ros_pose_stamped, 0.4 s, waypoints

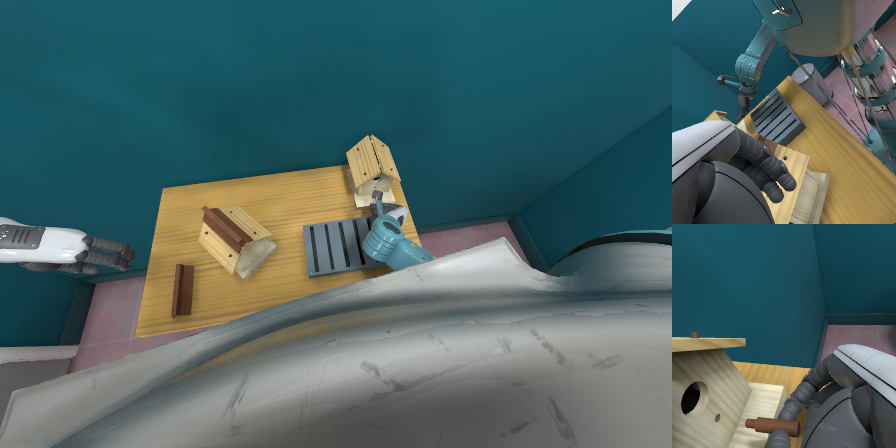R 394 -244 53, 79 13 -61, -10 -94 -32, 1, tips 17 34 106, 19 56 108, 6 45 64. L 327 338 239, 0 0 -100, 10 99 0, 38, tips 15 -20 124, 21 -73 125, 4 -73 125. Base. Camera 95 -18 651, 42 -13 -90, -29 -96 0
right_pose: {position: {x: 0.3942, y: -0.2445, z: 0.0529}, orientation: {x: -0.889, y: 0.114, z: -0.426, w: 0.125}}
right_gripper: {position: 0.0007}
right_thumb: {thumb_x: 0.0174, thumb_y: 0.0344, thumb_z: 0.1061}
right_index: {index_x: 0.0188, index_y: 0.0556, index_z: 0.1075}
right_middle: {middle_x: 0.0064, middle_y: 0.0446, middle_z: 0.0642}
left_pose: {position: {x: 0.3271, y: 0.3385, z: 0.2390}, orientation: {x: 0.052, y: 0.999, z: -0.001, w: 0.000}}
left_gripper: {position: 0.0379}
left_thumb: {thumb_x: 0.0153, thumb_y: -0.0203, thumb_z: 0.1243}
left_index: {index_x: 0.0211, index_y: -0.0731, index_z: 0.1254}
left_middle: {middle_x: 0.0042, middle_y: -0.0731, middle_z: 0.1252}
base: {forward: 0.0000, left: 0.0000, turn_left: 0.000}

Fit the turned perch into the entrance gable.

right_pose: {position: {x: 0.4218, y: -0.2474, z: 0.0438}, orientation: {x: -0.883, y: 0.126, z: -0.433, w: 0.130}}
right_gripper: {position: 0.0000}
right_thumb: {thumb_x: 0.0176, thumb_y: 0.0375, thumb_z: 0.1046}
right_index: {index_x: 0.0195, index_y: 0.0518, index_z: 0.1053}
right_middle: {middle_x: 0.0064, middle_y: 0.0446, middle_z: 0.0641}
left_pose: {position: {x: 0.3272, y: 0.3384, z: 0.2388}, orientation: {x: 0.052, y: 0.999, z: -0.001, w: 0.000}}
left_gripper: {position: 0.0380}
left_thumb: {thumb_x: 0.0153, thumb_y: -0.0202, thumb_z: 0.1243}
left_index: {index_x: 0.0211, index_y: -0.0738, index_z: 0.1255}
left_middle: {middle_x: 0.0042, middle_y: -0.0731, middle_z: 0.1254}
base: {forward: 0.0000, left: -0.0001, turn_left: 0.000}
